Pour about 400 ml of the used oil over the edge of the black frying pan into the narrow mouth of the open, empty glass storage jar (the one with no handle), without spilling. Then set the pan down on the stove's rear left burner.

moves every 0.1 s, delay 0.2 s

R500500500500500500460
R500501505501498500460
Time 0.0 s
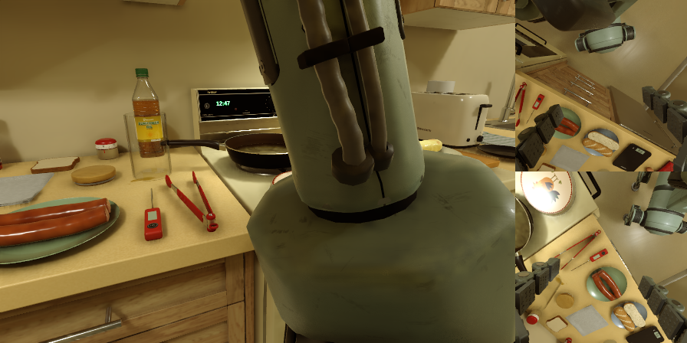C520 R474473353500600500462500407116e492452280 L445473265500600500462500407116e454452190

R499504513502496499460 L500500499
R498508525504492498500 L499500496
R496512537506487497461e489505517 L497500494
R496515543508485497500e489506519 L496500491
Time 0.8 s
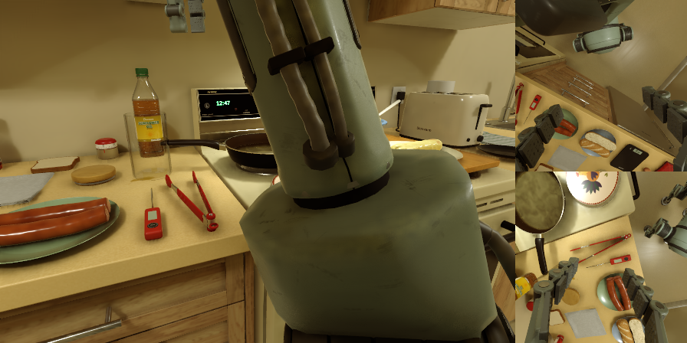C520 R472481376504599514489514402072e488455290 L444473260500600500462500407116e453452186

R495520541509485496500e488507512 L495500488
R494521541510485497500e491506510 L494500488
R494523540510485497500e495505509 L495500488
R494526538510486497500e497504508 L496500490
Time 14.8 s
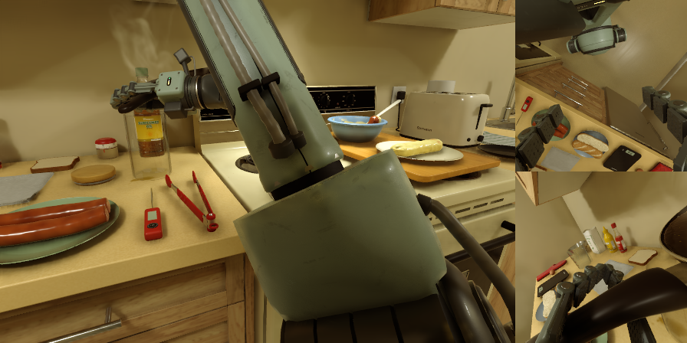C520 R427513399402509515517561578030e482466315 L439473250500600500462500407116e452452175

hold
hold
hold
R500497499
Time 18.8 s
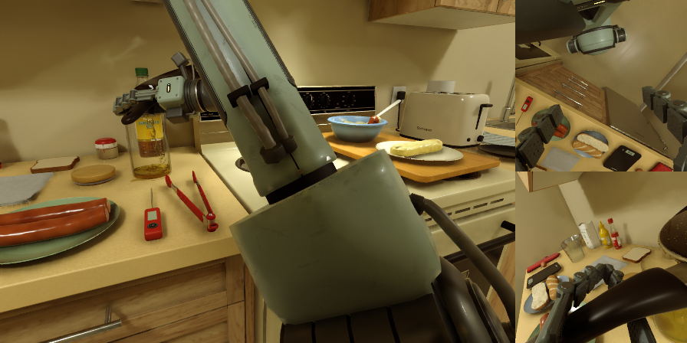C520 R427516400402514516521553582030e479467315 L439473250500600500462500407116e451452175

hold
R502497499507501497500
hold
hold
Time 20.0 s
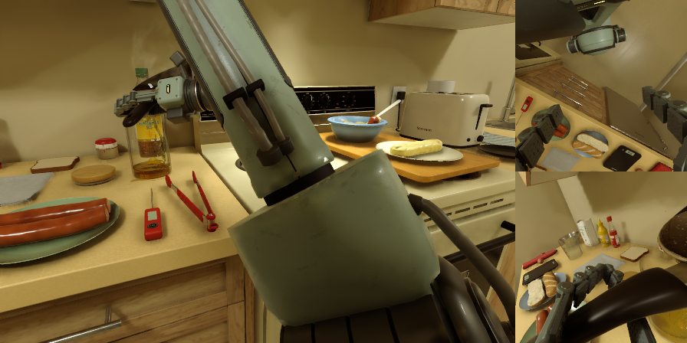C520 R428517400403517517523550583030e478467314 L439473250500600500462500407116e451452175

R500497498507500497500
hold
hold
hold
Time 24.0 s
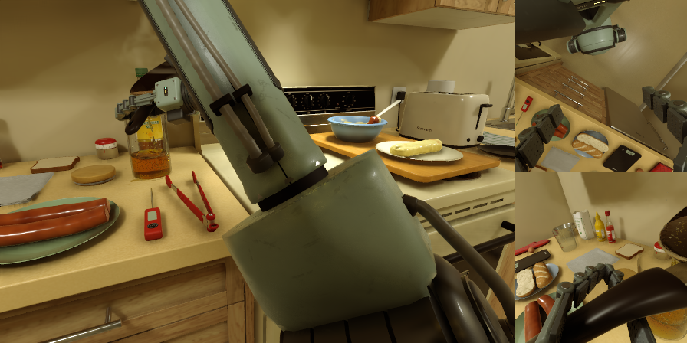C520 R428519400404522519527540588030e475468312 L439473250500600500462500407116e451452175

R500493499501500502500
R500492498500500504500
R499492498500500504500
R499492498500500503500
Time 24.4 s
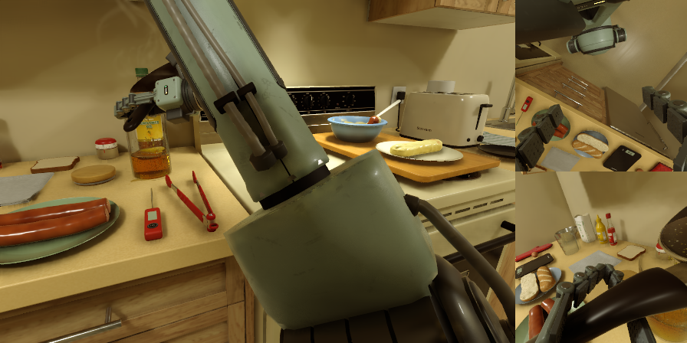C520 R427518400403519518525545586030e476468313 L439473250500600500462500407116e451452175

R499493498501500502500
R500494498502500502500
R500495499503500501500
hold
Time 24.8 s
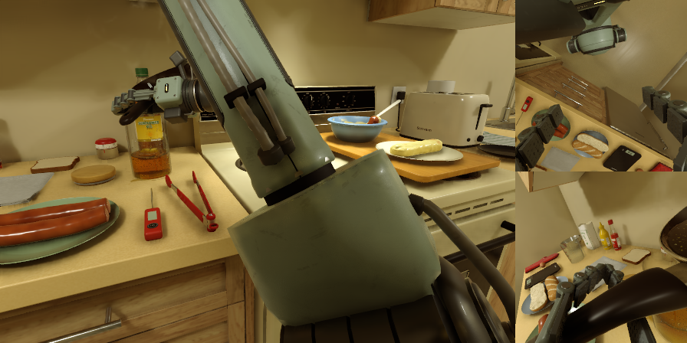C520 R427516399402513517521553582030e478467314 L439473250500600500462500407116e451452175

R501496499504500498500
hold
hold
hold
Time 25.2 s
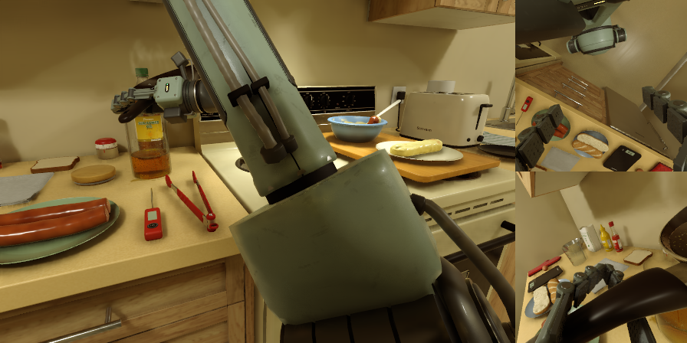C520 R427515399402511517520555581030e479467315 L439473250500600500462500407116e451452175

hold
hold
R500498499
hold
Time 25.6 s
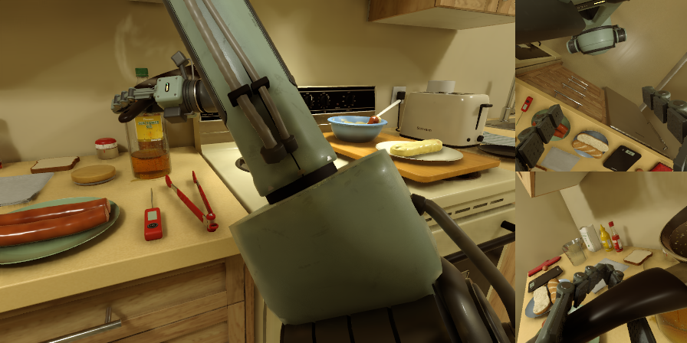C520 R427515399402511517520555581030e479467315 L439473250500600500462500407116e451452175

hold
R501498500
hold
hold
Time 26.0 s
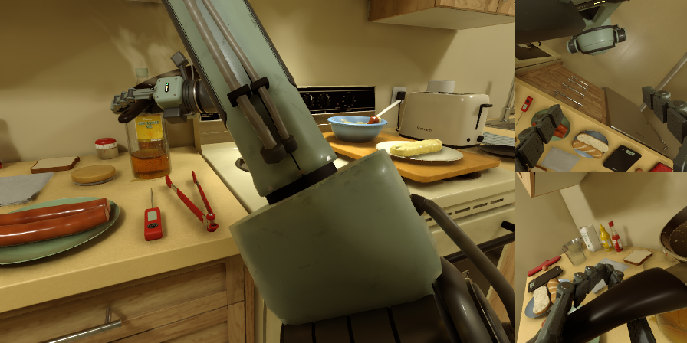C520 R427515399402511517520555581030e479467315 L439473250500600500462500407116e451452175

hold
hold
R500497500505502498500
R499495501505503498500
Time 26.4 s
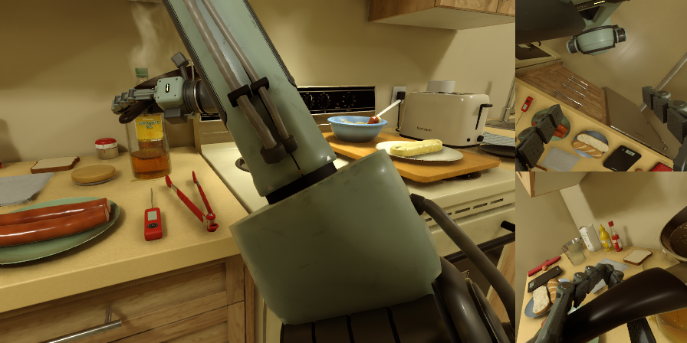C520 R427516399402511517520555581030e479467315 L439473250500600500462500407116e451452175

R498493502504504499500
R498491504504506500500
R499490506503509500500
R498488508503510500500
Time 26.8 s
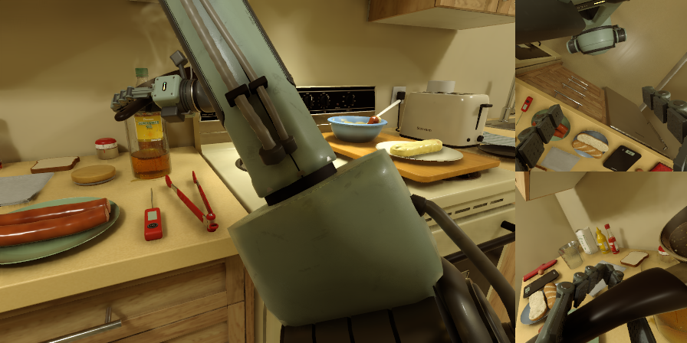C520 R426514401403511522524556579030e478467313 L439473250500600500462500407116e451452175

R498487510503511501500
R499488513503512501500
R500488515503513501500
R501488517503513501500
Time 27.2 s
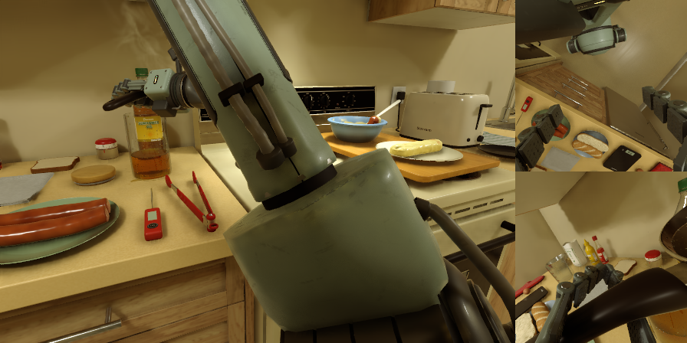C520 R425510405408507539535559573030e476465308 L439473250500600500462500407116e451452175

R503489519503513501500
R504490520503514500500
R505490521503514500500
R506489522503513500500
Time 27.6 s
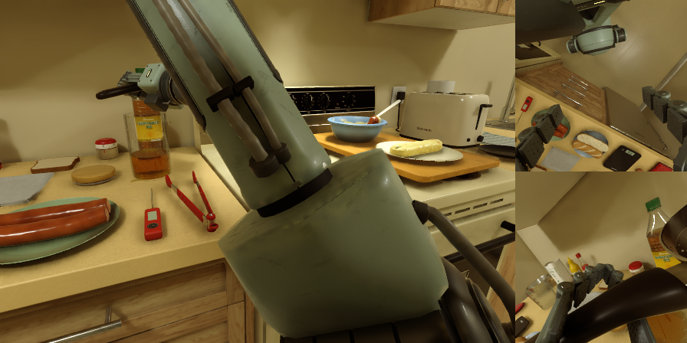C520 R426506414418502557546563563030e473465303 L439473250500600500462500407116e451452175

R507491525503513500500
R509493526503514500500
R511494526503514500500
R513494527503514499500
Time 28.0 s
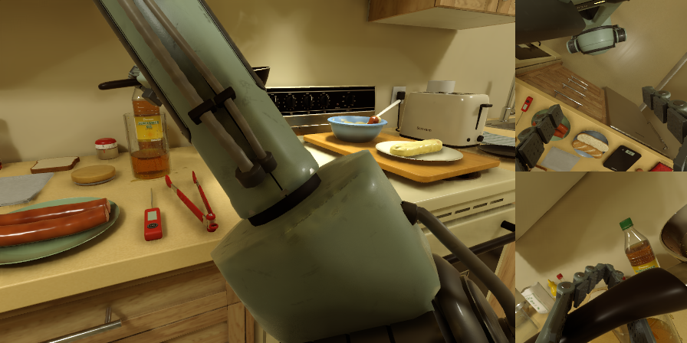C520 R429503425433498574554567551030e469468302 L439473250500600500462500407116e451452175

R515496529503515498500
R516497530503515498500e486516507
R517499531503514499500e486519510
R520501532503514499500e483525513
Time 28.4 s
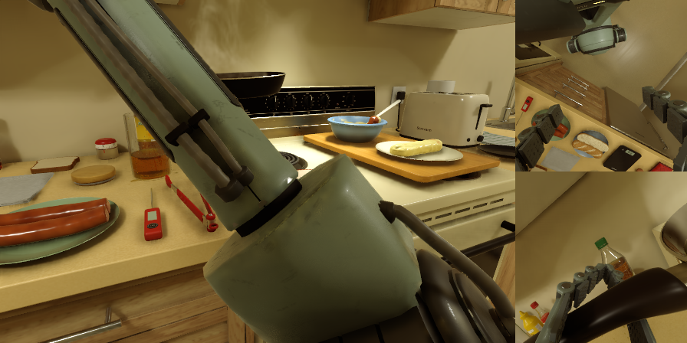C520 R434502436449494586559570540030e463474305 L439473250500600500462500407116e451452175

R522505534503515498500e482529515
R522507534502515497500e483533517
R523511533502514497500e484537518
R524515532502514496500e486542520
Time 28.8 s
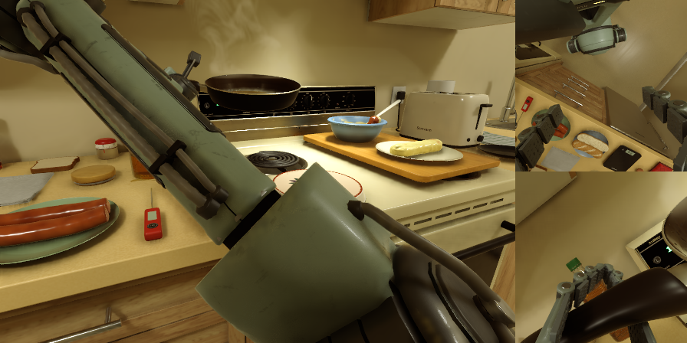C520 R443505453473490596563574526030e456484312 L439473250500600500462500407116e451452175

R522521529502513496500e487548520
R520527525501511495500e489553519
R516533517500508494500e491551514
R511537509500505494500e493546507
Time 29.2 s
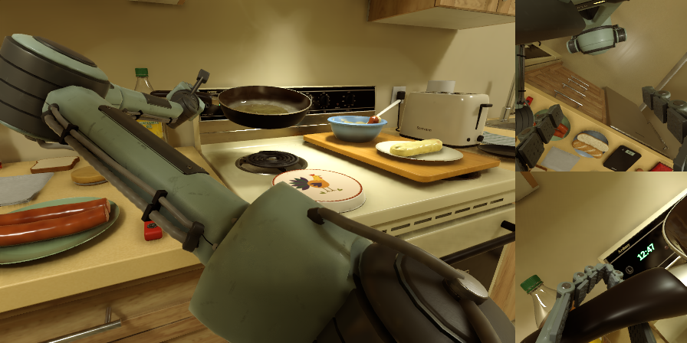C520 R451512465491487599564576515030e449504321 L439473250500600500462500407116e451452175

R507535500499504494500e493537500
R504532494e493526493
R501526492e494517491
R501520492e496507493
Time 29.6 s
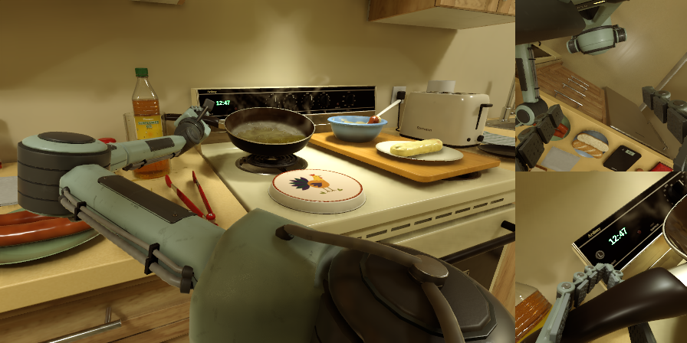C520 R457529470501486599564576511030e445527325 L439473250500600500462500407116e451452175

R500514494e497503494
R500509496e498501495
R500503498e499499497
R500501499e500495499
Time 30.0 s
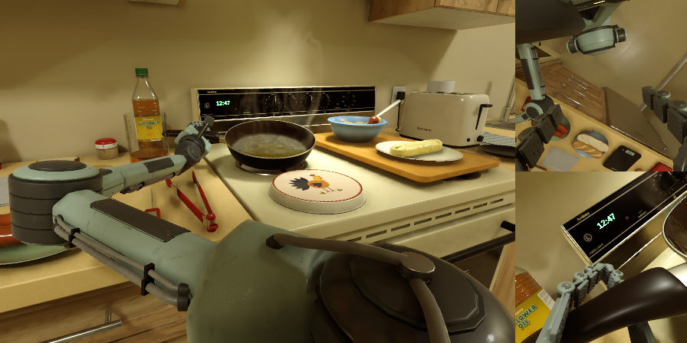C520 R457539466501486599566575510030e443534323 L439473250500600500462500407116e451452175

R500502499495499496500e501480499
R501504500491499496500e503469500
R501506500490500496500e504469499
R499506499491500495500e505471500
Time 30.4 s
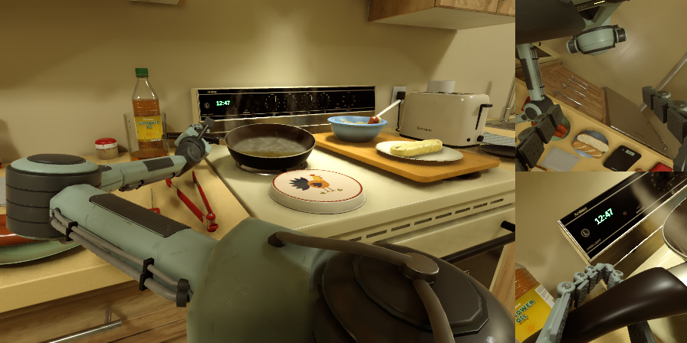C520 R457542466500490600566575507030e443532322 L439473250500600500462500407116e451452175

R499506499491500495500e503480498
R500506499492500495500e502488499
R500506499e500497498
R500506499e500500500
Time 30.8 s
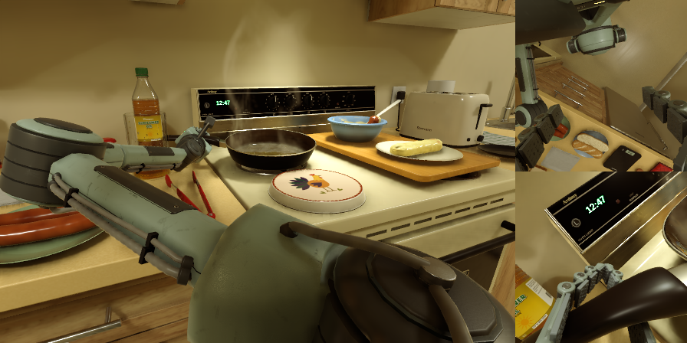C520 R457545466500502600566575499030e445523323 L439473250500600500462500407116e451452175

R499503499497500495500e500499500
Re500498499
Re500498499
Re500498500
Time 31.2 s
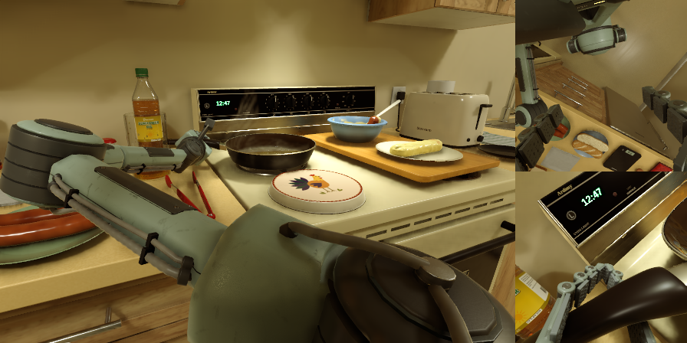C520 R457548466500505600567574496029e445523323 L439473250500600500462500407116e451452175

Re500498500
Re500498500
Re500499500
R500500500e500500500
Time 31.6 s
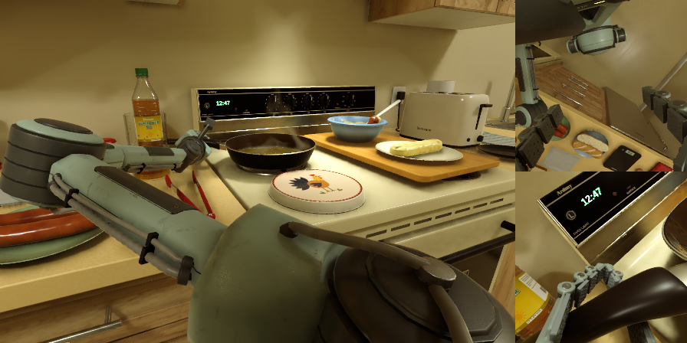C520 R457548466500505600567574496029e445523323 L439473250500600500462500407116e451452175

R500501499e500499500
R500501499e500499500
R500502500498500500540e500501500
R501502500498501501540
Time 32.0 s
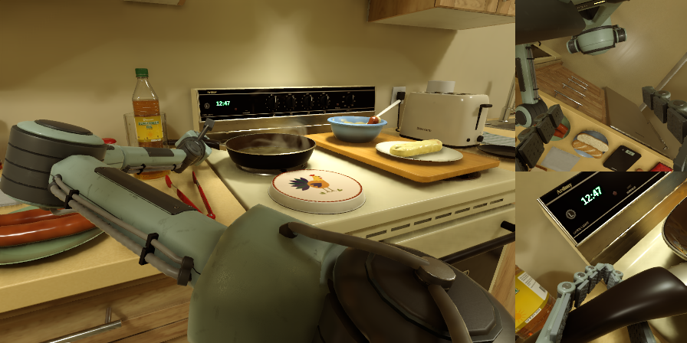C520 R457548466500505600568574496029e445523323 L439473250500600500462500407116e451452175

R501502500499501499540
R500502500499500498540
R499502500499500499536
R500500500500500499500
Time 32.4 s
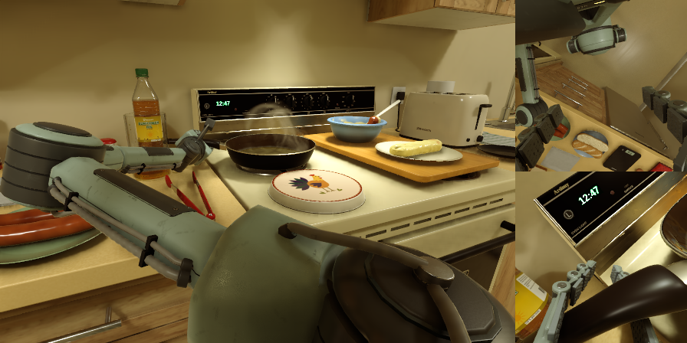C520 R457549466501507600567574495048e444524324 L439473250500600500462500407116e451452176

hold
hold
R500500499
R501499495498500498500
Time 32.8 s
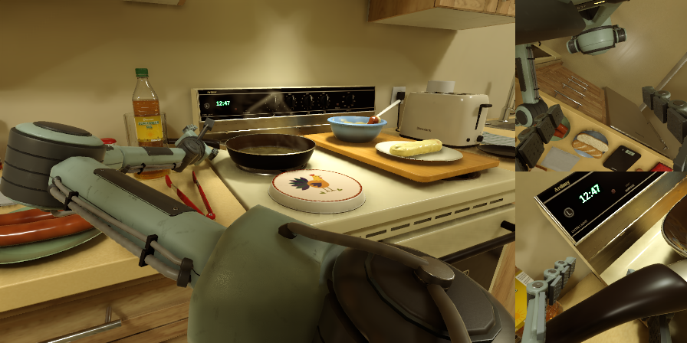C520 R457549466501507600567574494080e444524323 L439473250500600500462500407116e451452176

R501498490496499496500
R500498482491499497500
R499500474486500499500
R499499472485500500500
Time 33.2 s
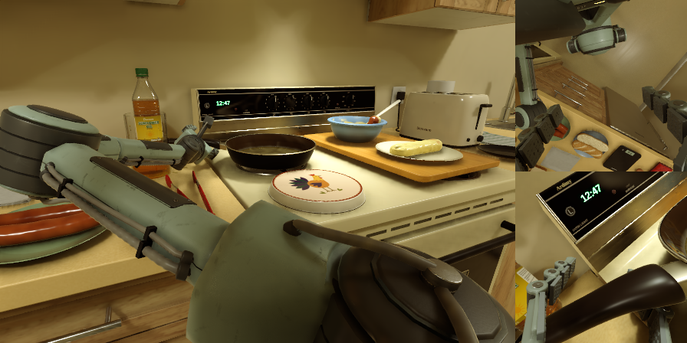C520 R457548463500512599570571492080e444519322 L439473250500600500462500407116e451452176

R500497474485500500500
R500494475484500500500
R500491475484500500500
R500487476484501501500
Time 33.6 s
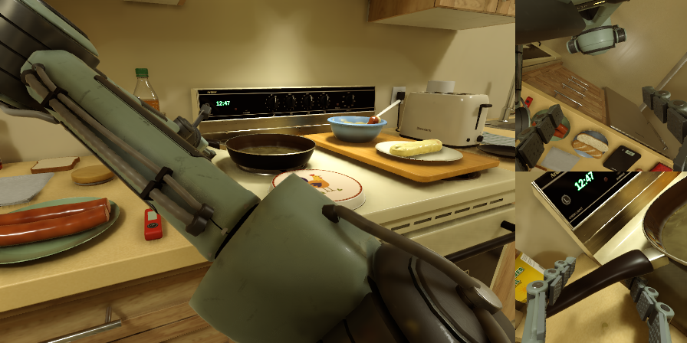C520 R457547451500533594571567476080e450496316 L439473250500600500462500407116e451452176

R500485479484501502500
R500480480485502504500
R501476481486504505500
R500472481487505505500
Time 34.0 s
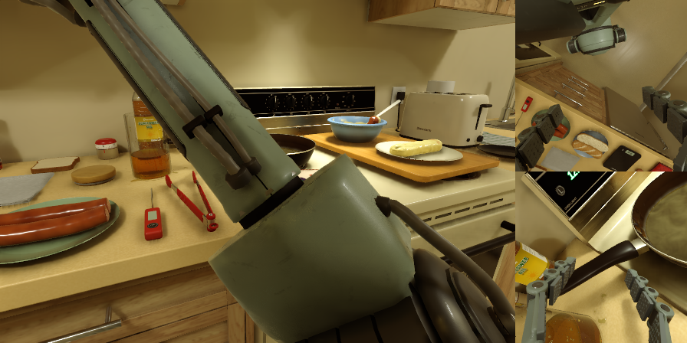C520 R457541441500554584569561460080e464476312 L439473250500600500462500407116e451452176

R500470483488505505500
R500468484489505505500
R500466485489505505500
R500466487490504504500
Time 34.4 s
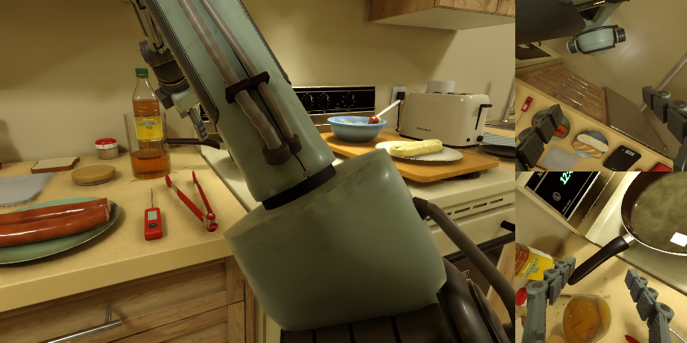C520 R457529432501569572561556444080e475466308 L439473250500600500462500407116e451452176

R500470489491503503500e503498499
R500477492494503503500e495502499
R499483494496502502500e497501500
R499491497
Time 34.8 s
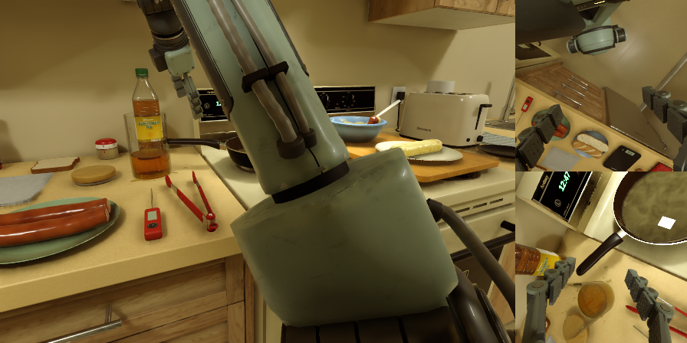C520 R457514426501579561554551433080e480463307 L439473250500600500462500407116e451452176

R500497500
R500500501500500500500
hold
hold
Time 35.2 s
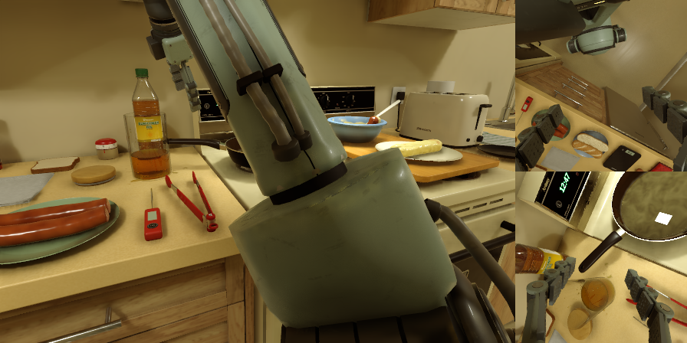C520 R457511425500581559553550431080e479463307 L439473250500600500462500407116e451452176

hold
hold
hold
hold
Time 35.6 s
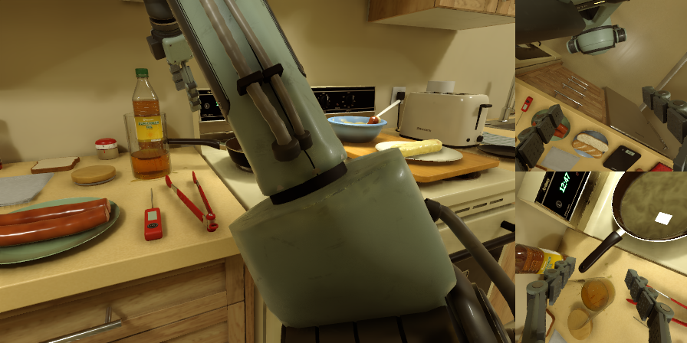C520 R457511425500581559553550431080e479463307 L439473250500600500462500407116e451452176

hold
hold
hold
hold
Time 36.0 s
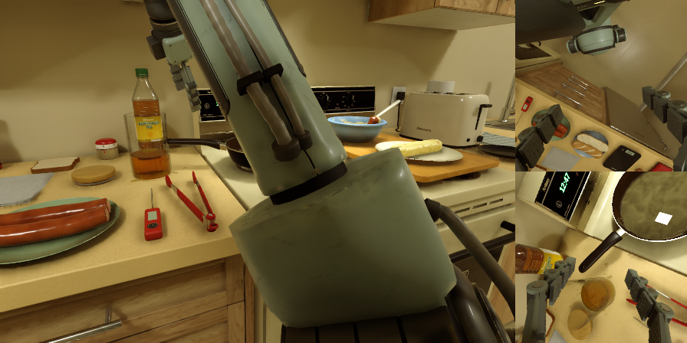C520 R457511425500581559553550431080e479463307 L439473250500600500462500407116e451452176

hold
hold
hold
hold
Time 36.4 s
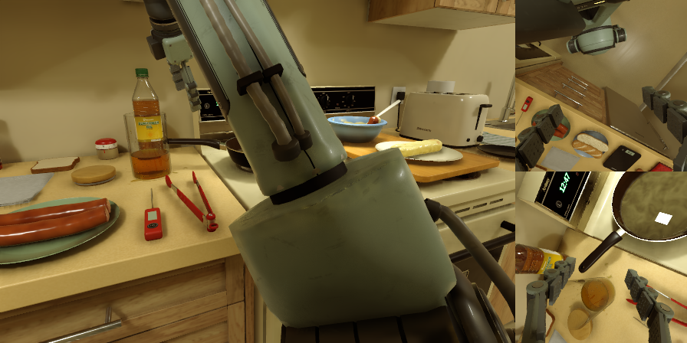C520 R457511425500581559553550431080e479463307 L439473250500600500462500407116e451452176

done
